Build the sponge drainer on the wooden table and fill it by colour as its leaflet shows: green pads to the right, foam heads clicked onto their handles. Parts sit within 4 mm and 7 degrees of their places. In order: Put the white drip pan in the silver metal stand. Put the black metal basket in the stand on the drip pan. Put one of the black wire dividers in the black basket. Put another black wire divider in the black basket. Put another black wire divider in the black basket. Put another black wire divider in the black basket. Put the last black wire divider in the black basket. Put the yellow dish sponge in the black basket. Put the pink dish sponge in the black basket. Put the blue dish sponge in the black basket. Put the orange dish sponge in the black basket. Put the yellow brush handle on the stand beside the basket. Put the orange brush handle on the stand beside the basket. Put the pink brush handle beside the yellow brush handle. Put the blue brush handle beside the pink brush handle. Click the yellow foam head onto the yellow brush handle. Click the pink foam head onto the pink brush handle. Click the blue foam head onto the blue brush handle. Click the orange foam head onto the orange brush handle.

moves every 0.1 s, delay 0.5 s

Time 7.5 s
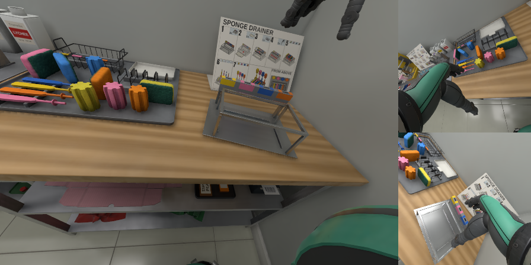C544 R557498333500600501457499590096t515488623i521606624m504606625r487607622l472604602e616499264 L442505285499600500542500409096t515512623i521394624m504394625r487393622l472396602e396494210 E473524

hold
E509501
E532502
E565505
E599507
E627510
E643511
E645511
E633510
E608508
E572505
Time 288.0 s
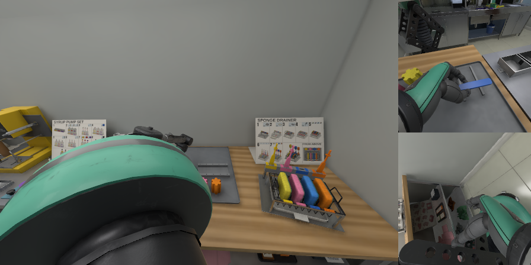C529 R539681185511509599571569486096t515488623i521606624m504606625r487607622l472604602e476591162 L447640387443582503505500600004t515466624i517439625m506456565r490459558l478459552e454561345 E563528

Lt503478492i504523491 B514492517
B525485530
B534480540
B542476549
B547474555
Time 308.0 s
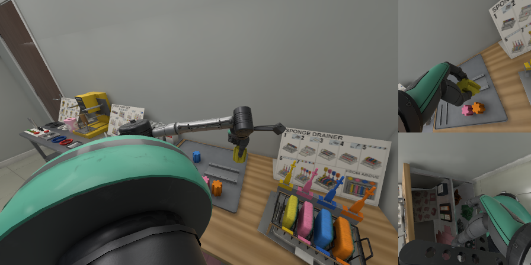C529 R539681185511509599571569486096t515488623i521606624m504606625r487607622l472604602e476591162 L542586362501600506477506403023t516473624i523435625m507435624r490458556l478458551e451553345 E563528

L551478491500498500500e563501501
L555476490500498500500e560478503
L558474490500497499500e558464502
L560475490500496499500e558465495
L556489490500496499500e552479488
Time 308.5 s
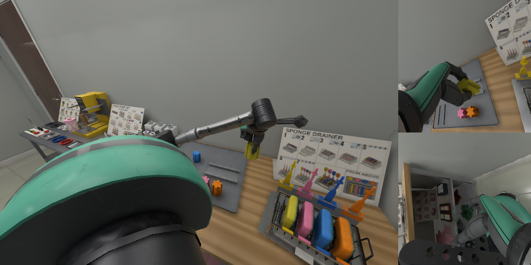C529 R539681185511509599571569486096t515488623i521606624m504606625r487607622l472604602e476591162 L557580360502600505479505402023t516473624i523435625m507435624r490458556l478458551e474568346 E563528

L550506491e544493483
L532521494500498499500e523505488
L514524498t501472490i499513496r500499499
L502518501
hold
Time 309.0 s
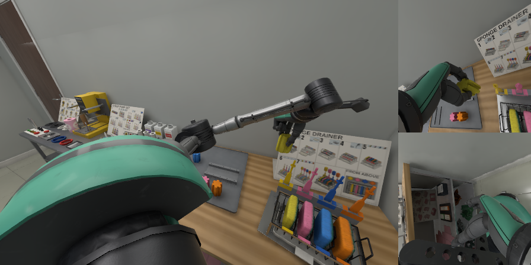C529 R539681185511509599571569486096t515488623i521606624m504606625r487607622l472604602e476591162 L586569354500600505484505401023t516473624i523435625m507435624r490458556l478458551e504555344 E563528

hold
L500500500500500499500t501478493i499510497m498512496l500500499
Lt502479494i499509497m498511496
hold
L500502501500501500500t503476493
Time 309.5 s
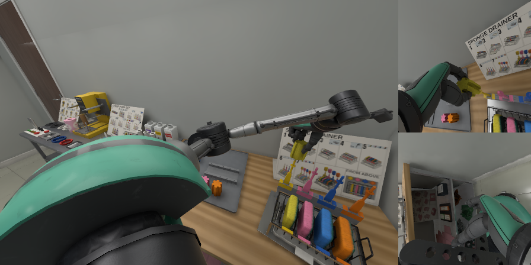C529 R539681185511509599571569486096t515488623i521606624m504606625r487607622l472604602e476591162 L594577353501600505486505401025t515474624i524435625m507434625r490457556l478458551e510557341 E563528

L501507501500503500500
L501511502501504500500
L501512501501503500500
L500512500
L500512500
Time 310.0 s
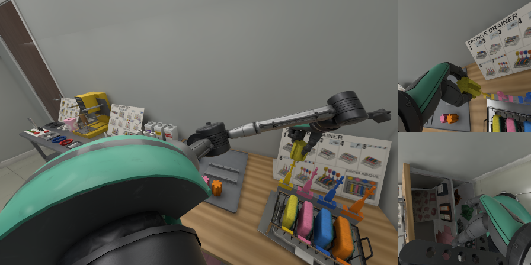C529 R539681185511509599571569486096t515488623i521606624m504606625r487607622l472604602e476591162 L594577353502600505486505401031t514478624i524432625m506432626r490457555l478458550e510557341 E563528

L500513500
L500514500t504472492i498513497
L500514501t504468491i498515497m500515495
L500515501t504465489i497517496m500517494
L500516501t504464489i497519495
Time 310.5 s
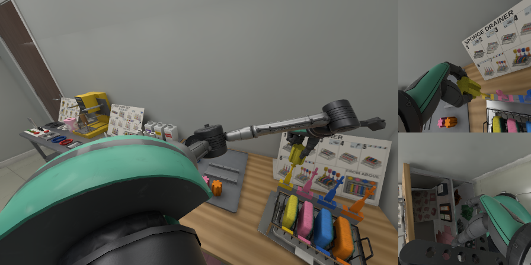C529 R539681185511509599571569486096t515488623i521606624m504606625r487607622l472604602e476591162 L595583353502600506482506402034t514480624i525431625m505431626r490457555l478458550e508560341 E563528

Lm500518493
L500510501499500501500
hold
L500510501
L500509501
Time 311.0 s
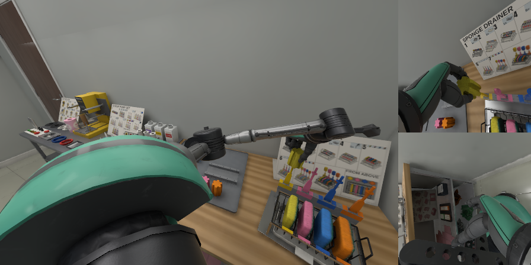C529 R539681185511509599571569486096t515488623i521606624m504606625r487607622l472604602e476591163 L595587354503600507482507402037t515481625i525429626m506430626r490457555l478458550e507562342 E563528

L500506501
L500502501
L500498501
L500495500
L500494500t504464490i497519495m500517494
Lt503471493i497515496m500513496
hold
Lt502470493
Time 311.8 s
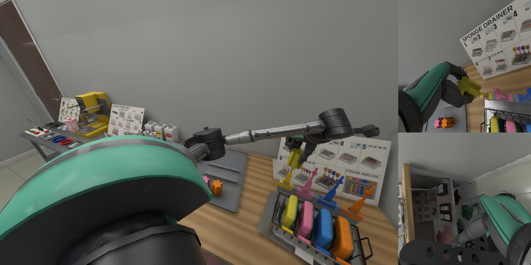C529 R539681185511509599571569486096t515488623i521606624m504606625r487607622l472604602e476591163 L595587354502600506482506402038t515483625i525429626m506430626r490457555l478458550e507562341 E563528

Lt502470492
L500501500
L500505500
L499506499
hold
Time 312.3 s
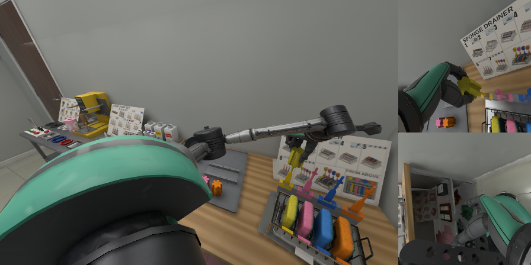C529 R539681185511509599571569486096t515488623i521606624m504606625r487607622l472604602e476591162 L595585353502600506482506402039t516483625i524429626m506430626r490457555l478458550e507561341 E563528

L500501500
Li498516496
Lt502468492i498517496m500514495
Lt501473494i498514497m500512496
Lt500490499i499505499m500505499
Lt500501500i500499500m500499500
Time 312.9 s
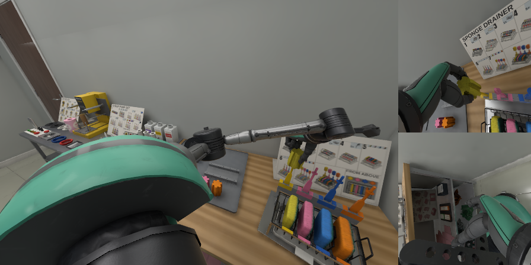C529 R539681185511509599571569486096t515488623i521606624m504606625r487607622l472604602e476591162 L595587353502600506482506402039t516483625i524428626m506430626r490457555l478458550e507562341 E563528

Lt500501500
Lt500501500i500498500m500498500
L500501500t500501500i499498500m500498500
Lt500504499i499494499m500494499r500500501l500500501
Lt500507499i500490499m500490499r500502504l501502503
Lt500509499i500489499m501488499r500503505l500501504
Lt500504500r500502506l501501506
Ll501501505
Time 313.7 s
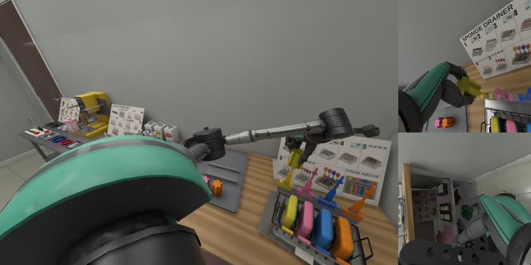C529 R539681185511509599571569486096t515488623i521606624m504606625r487607622l472604602e475591162 L595587353502600506482506402045t516486625i524426626m505427626r490457555l478458550e507562341 E563528

Ll501501504
L500499500r500500502
L500491500r500500502l500500502
L499481500r500500502l500500501
L491475501r500500502e497488505
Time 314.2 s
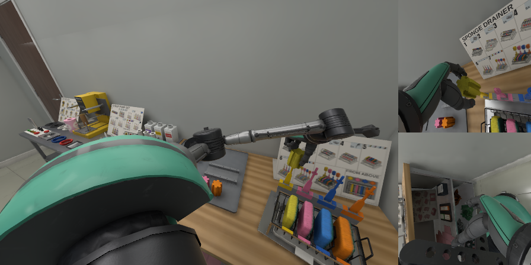C529 R539681185511509599571569486096t515488623i521606624m504606625r487607622l472604602e476591162 L595587353502600506482506402065t515494624i524414625m506414625r490460562l479460557e507562341 E563528

L480476503500498500500
L463495507500497500500
L450519509500495500500
L442534511499495501500
L441536511499495501500
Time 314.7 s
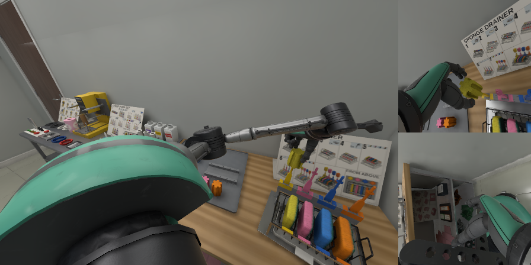C529 R539681185511509599571569486096t515488623i521606624m504606625r487607622l472604602e475591162 L593581353502600506482506402065t515493624i524413625m506414625r490460565l479461559e507560342 E563528

L441537511500495501500e436493507
L441537510500494500500
L441536510500494500500
L441536510499495501500
L441535511499495501500
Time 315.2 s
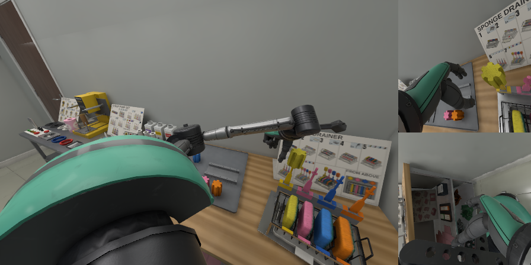C529 R539681185511509599571569486096t515488623i521606624m504606625r487607622l472604602e476591162 L570589358502600505489506401065t515493624i524413625m506414625r490460566l479461559e484561348 E563528

L442535511500495501500
L442536511500495500500
L442536510500495500500
L444533510499495500500
L449530509499495500500
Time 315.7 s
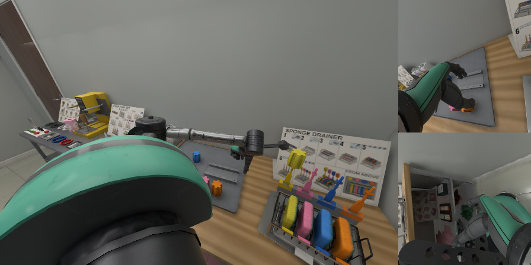C529 R539681185511509599571569486096t515488623i521606624m504606625r487607622l472604602e476591162 L540608363501600506498506400065t515493624i524413625m506414625r490460566l479461559e454549347 E563528

L459524508500496500500
L470518506500497501500
L484510503
L494504501500499500500
L499500500
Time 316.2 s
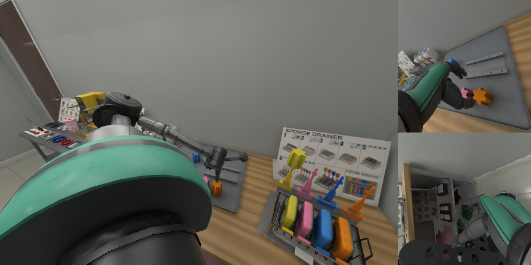C529 R539681185511509599571569486096t515488623i521606624m504606625r487607622l472604602e476591162 L512626368501600505507505400065t515493624i524413625m506414625r490460566l479461559e442531341 E563528

hold
hold
L500507500i500499500m500499500
L500515500
L500521500
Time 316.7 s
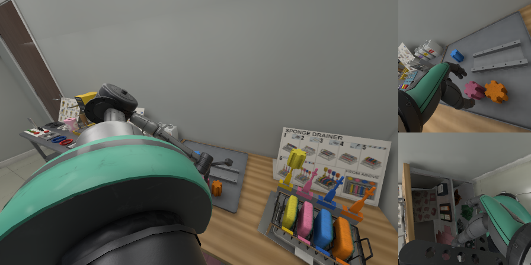C529 R539681185511509599571569486096t515488623i521606624m504606625r487607622l472604602e476591162 L503631370501600505510505401065t515493624i524413625m506414625r490460566l479461559e441528340 E563528

L500521500
L499518500
L499513500
L500507500
hold
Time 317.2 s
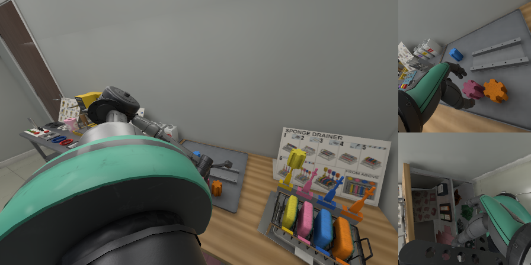C529 R539681185511509599571569486096t515488623i521606624m504606625r487607622l472604602e476591162 L503636370501600505510505401065t515493624i524413625m506413625r490460566l479461559e442531342 E563528

hold
hold
Lt500494500i500507500m500506500
Lt500489500i500512500m500511500
Lt499488500i500513500m500512500
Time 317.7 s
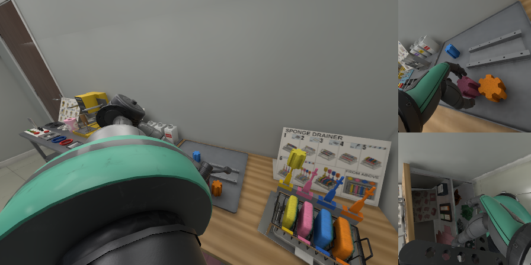C529 R539681185511509599571569486096t515488623i521606624m504606625r487607622l472604602e476591162 L503642370501600505510505401066t515493624i524413625m506413625r490460566l479461559e444536343 E563528

Lt499489500i500512500m500512500
Lt500490500i500512500m500512500
Lt501497499i500501499m500501499
Lt502483496i499505498m499505497r500499498l500500498
Lt503471492i498510497m499509496r500500497l501500497
L500497500t503470492i498514497m499513496r500500497
L500491500t502470491i498517496m500516495r500500497l501499497
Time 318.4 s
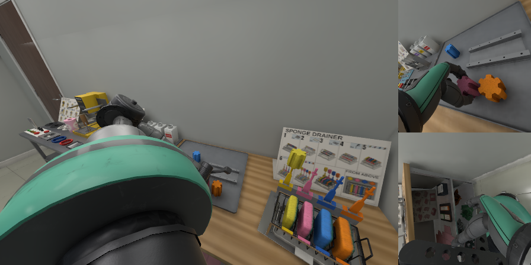C529 R539681185511509599571569486096t515488623i521606624m504606625r487607622l472604602e476591162 L503642370501600505510505401042t515483625i524426626m507426626r490460566l479461559e443535343 E563528

L501480500t502472492i498518496m500516495r500500497
L501468500r500500497l500500498
L500456499r500500497l500500498e488471487
L500447499e484467482
L508442497500501501500t502474491r500499497l500499498
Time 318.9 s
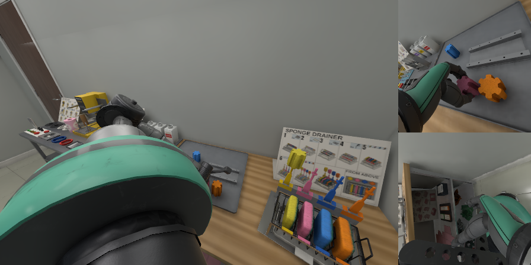C529 R539681185511509599571569486096t515488623i521606624m504606625r487607622l472604602e476591162 L503641370501600505510505401035t516478624i523427625m506428625r490460563l479461557e443534342 E563528

L523442494500502501500t502472490i499515496m499514496l500499498
L538449490499503500500
L550457487499504500500t501473491i499515496r499499499l500499499
L557463486500504500500
L559464485500504500500
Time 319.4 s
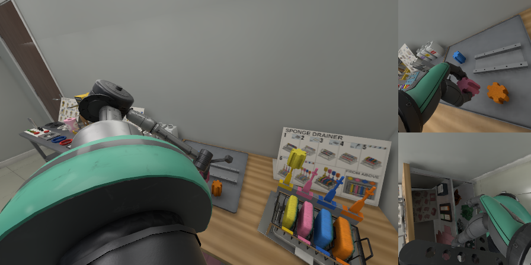C529 R539681185511509599571569486096t515488623i521606624m504606625r487607622l472604602e476591162 L503621370501600506510506401028t516475624i523432624m506432624r490460559l479460553e437521336 E563528

L559465485500504500500r500498499
L558465485500503500500
L554468485500503500500e565560513
L546473487e559534507
L540477489500502500500e548503506
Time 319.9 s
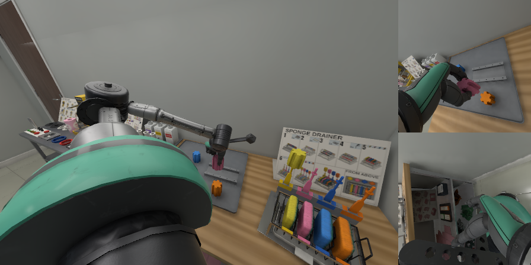C529 R539681185511509599571569486096t515488623i521606624m504606625r487607622l472604602e476591162 L525597364500600506504506400024t515473623i523434624m506434624r490458557l478458551e444533343 E563528

L539477490500503500500e541481506
L542473489500503499500e541472504
L547470488500503499500e545470500
L552467486500503499500e550470495
L556465485500504500500e554472489
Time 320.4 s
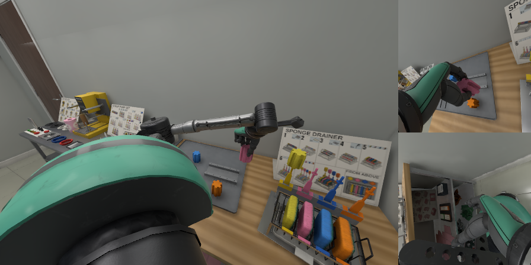C529 R539681185511509599571569486096t515488623i521606624m504606625r487607622l472604602e476591162 L550581357500600505499505400024t515473623i523434624m506434624r490457556l478458551e471555349 E563528

L558464485500504499500e552469484
Re500499500 L558464484500504499500e549461478
L557465484500504499500e546456472
L556468485500504499500e546465467
L546496488501503499500
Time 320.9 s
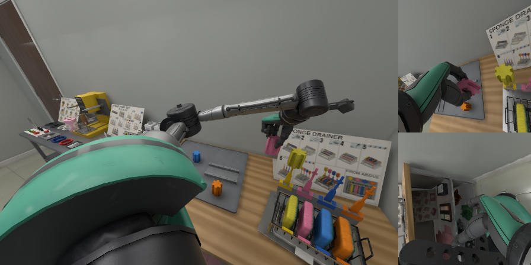C529 R539681185511509599571569486096t515488623i521606624m504606625r487607622l472604602e476591162 L574566351500600505494505400023t515473623i523435624m506434624r490457556l478458551e496540348 E563528

L532531491
L516555497t500474491
L505560500500501499500
L500550501e495521507
L499535500e495514505
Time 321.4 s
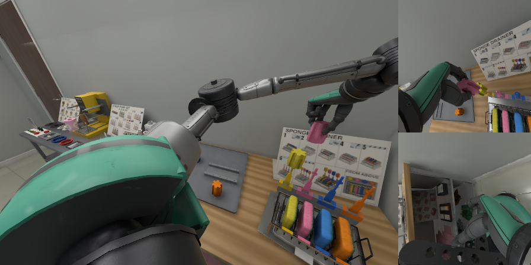C529 R539681185511509599571569486096t515488623i521606624m504606625r487607622l472604602e476591163 L602550344500600505488505401023t515473623i523435624m506434624r490457556l478458551e519524335 E563528

L500518499e498506502
hold
L500501500t503476492i499511497m500512495
Lt503482495i500508498m500509496
hold
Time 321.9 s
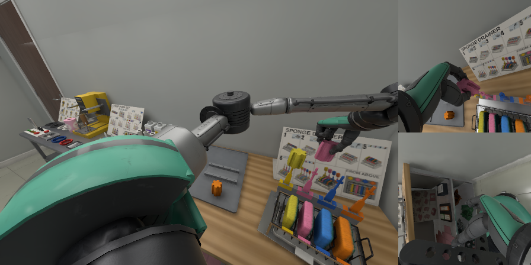C529 R539681185511509599571569486096t515488623i521606624m504606625r487607622l472604602e476591162 L608574342501600506486506401023t513473623i523435624m506434624r490457556l478458551e521535335 E563528

L500502501t503479494m500510496
L500507502500501500500t503478494
L500512502500502500500
L500513502
L501512501
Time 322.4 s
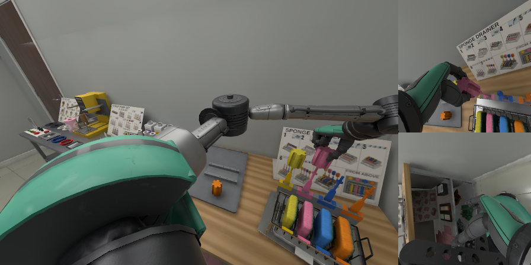C529 R539681185511509599571569486096t515488623i521606624m504606625r487607622l472604602e476591162 L608577342501600506486506401030t512477624i524432625m506432625r490457556l478458551e521535336 E563528

L500512500t505476494
L500512499
L500513500t505473493i498512497m499512496
L500514500t504470491i497514496m499514495
L500516500t504467490i497516496m500515495
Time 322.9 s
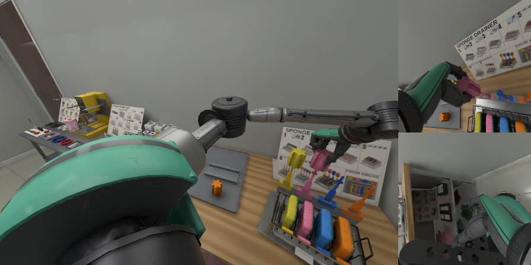C529 R539681185511509599571569486096t515488623i521606624m504606625r487607622l472604602e476591162 L608581343501600506484506401033t512479624i525431625m506430625r490457556l478458551e520538336 E563528

L500516501t504465489i497518495m500516495
L501512501t504465489
hold
hold
L500510501
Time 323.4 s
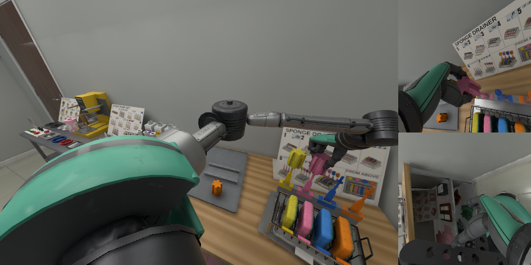C529 R539681185511509599571569486096t515488623i521606624m504606625r487607622l472604602e476591163 L609586343502600506484506401036t514480625i524429626m506430625r490457556l478458551e520540337 E563528

hold
L500506501
L500502501
L500498501
L500495500m500518494
L500494500t504466490i497518495m500517494
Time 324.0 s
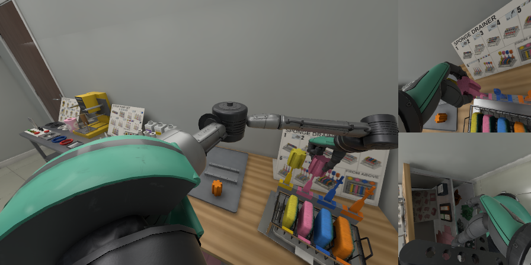C529 R539681185511509599571569486096t515488623i521606624m504606625r487607622l472604602e476591163 L609587343502600506484506401038t514482625i525429626m506429625r490457556l478458551e521540337 E563528

Lt503473493i498515496m500514495
hold
Lt502472493
Li497514497m500513496
hold
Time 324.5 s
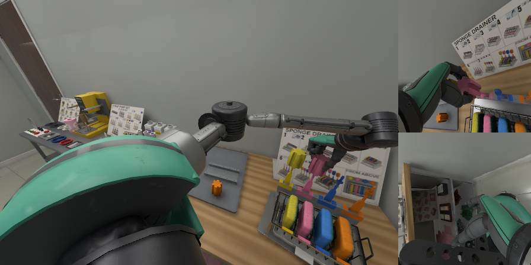C529 R539681185511509599571569486096t515488623i521606624m504606625r487607622l472604602e475591162 L608586343501600506484506401039t514482625i525428626m506429626r490457556l478458551e520540336 E563528

hold
L500502499
L499506499
L499506500
hold
L500502500t503470493i498516496m500515495
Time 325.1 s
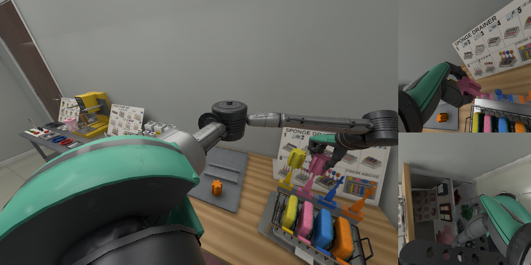C529 R539681185511509599571569486096t515488623i521606624m504606625r487607622l472604602e475591162 L608585343501600506484506401039t514483625i525428626m506429626r490457556l478458551e520540337 E563528

Lt503467491i497518495m500516494
Lt503464489i497519495m500518493
Lt502475494i498513497m500512496
Lt500494500i500503500m500503500
Lt500501500i500499500m500499500
Lt500501500i500498500m500498500
Lt500501500i500498500m500498500
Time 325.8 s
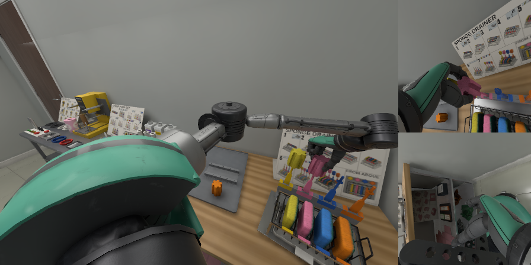C529 R539681185511509599571569486096t515488623i521606624m504606625r487607622l472604602e476591163 L608587343501600506484506401039t514483625i525428626m506429626r490457556l478458551e520540337 E563528

Lt500502500i500497500m500498500
Lt500505500i499493500m500493500r500501502l500501501
Lt501508499i499489499m500488499r500502505l500501504
Li499490499m500489499r500501504l500501503
Lr500502506l501501505
Lt500501500r500501505l500500503
Lr500501504l500500503
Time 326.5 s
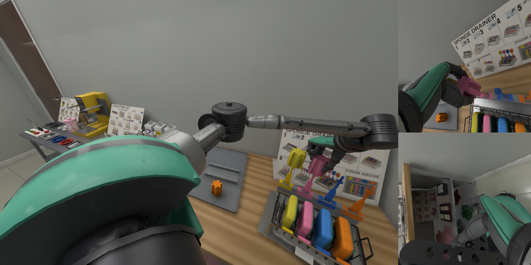C529 R539681185511509599571569486096t515488623i521606624m504606625r487607622l472604602e475591162 L608587343501600506484506401046t514486625i525424626m506426626r490457556l478458551e520541337 E563528

L500496500r500500502
L500488500t500499500r500500502e499491500
L500476500r500500501l501500501
L500461500
L497452502
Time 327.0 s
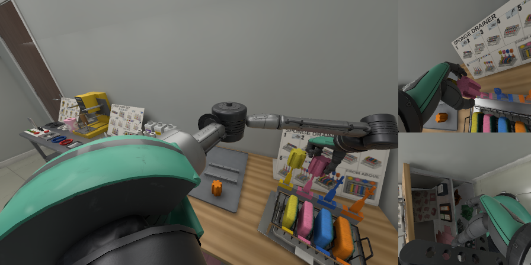C529 R539681185511509599571569486096t515488623i521606624m504606625r487607622l472604602e476591162 L608587343501600506484506401065t515494624i524413625m506414625r490460564l478460557e520541337 E563528

L488453509l500501501
L475467518
L462493527e463496522
L454515533
L450528536
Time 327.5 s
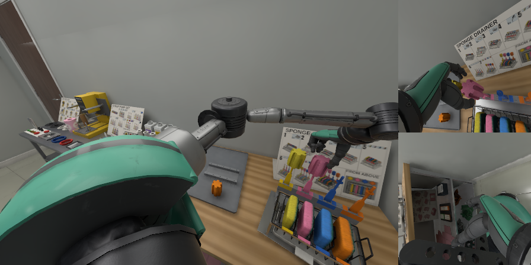C529 R539681185511509599571569486096t515488623i521606624m504606625r487607622l472604602e476591162 L608576343501600506484506401064t515493624i524413625m506413625r490460566l479460559e520534336 E563528

L450531536
L451529535
L452529534
L451529534500501500500
L451529534
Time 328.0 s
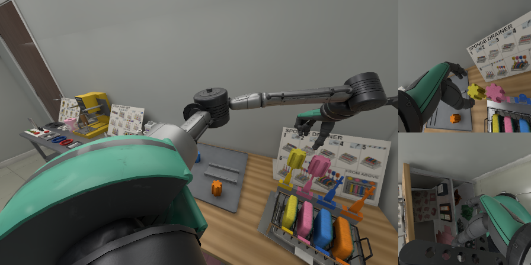C529 R539681185511509599571569486096t515488623i521606624m504606625r487607622l472604602e476591162 L592570354502600506484506401064t515493624i524413625m506413625r490460566l478461560e501534346 E563528

L451529535
L451529535
L451529535
L451529534
L451529534
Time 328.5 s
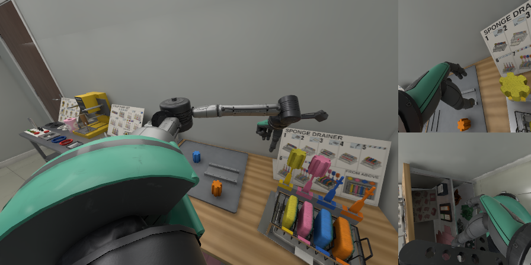C529 R539681185511509599571569486096t515488623i521606624m504606625r487607622l472604602e476591162 L567585372502600506483506402064t515493624i524413625m506413625r490460566l478461560e473541351 E563528

L451529534
L451529535500500500500
L451529535e476500488
Re499501500 L451529535e479502489
L451529534
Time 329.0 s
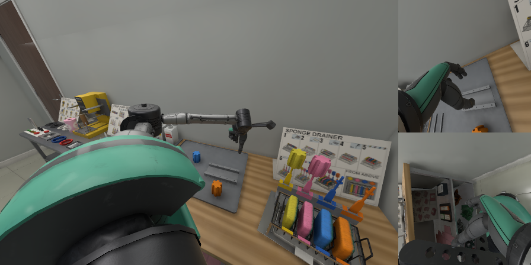C529 R539681185511509599571569486096t515488623i521606624m504606625r487607622l472604602e476591162 L543600390502600505483506402064t515493624i524413625m506413625r490460566l478461560e451543346 E563528

L451527535
L451528533
L455526531500501500500
L461523528
L469518522
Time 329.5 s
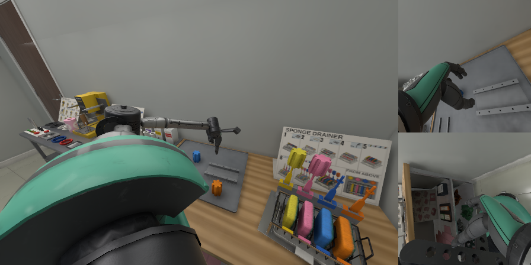C529 R539680185511509599571569486096t515488623i521606624m504606625r487607622l472604602e475590162 L518614407501600505483505402064t515493624i524413625m506413625r490460566l478461560e439542341 E563528

L479512515
L490506507
L497501502
hold
L500499500
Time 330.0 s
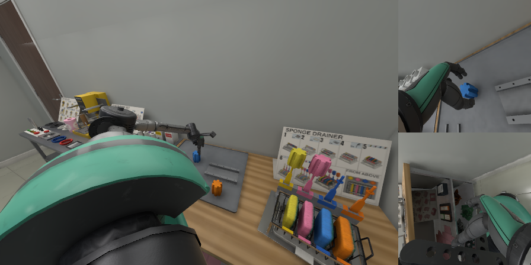C529 R539680185511509599571569486096t515488623i521606624m504606625r487607622l472604602e475591162 L496628423501600504482505402064t515493624i524413625m506413625r490460566l478461560e439542340 E563528

Lt500501500
L501505501501499500500m500499500
L501513502
L501519502
L500522501
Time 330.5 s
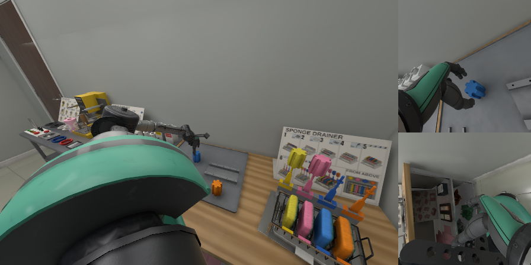C529 R539680185511509599571569486096t515488623i521606624m504606625r487607622l472604602e475591162 L492630426501600505482505402064t515493624i524413625m506413625r490460566l478461560e439542341 E563528

L500519500
L500516500
L500509500
hold
hold
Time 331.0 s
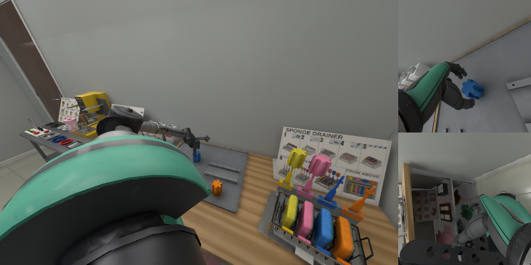C529 R539680185511509599571569486096t515488623i521606624m504606625r487607622l472604602e475591162 L492637426501600505483506402065t515493624i524413625m506413625r490460566l478461560e443544343 E563528

hold
Lt500495500i500505500m500504500
Lt500489500i500510500m500509500
Lt500487500i500513500m500512500
Lt500488500i500512500m500512500
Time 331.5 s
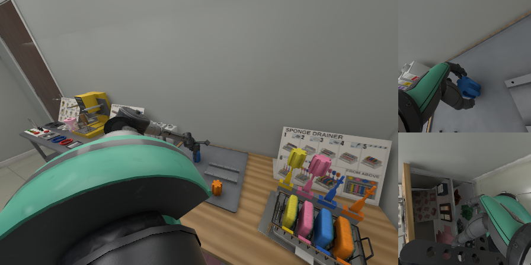C529 R539680185511509599571569486096t515488623i521606624m504606625r487607622l472604602e475591162 L492641426501600506483506402065t515493624i524413625m506413625r490460566l478461560e445545344 E563528

Lt500490500i500512500m500512500
Lt500501500i499501500m500506500
Lt501488498i499504499m500504498r500500499l501500499
Lt503474494i498509498m500507497r500500497l501500497
L500499500t503468491i499513497m500510496
L500493500t501480495i499509498m500508497r500500497l501500497
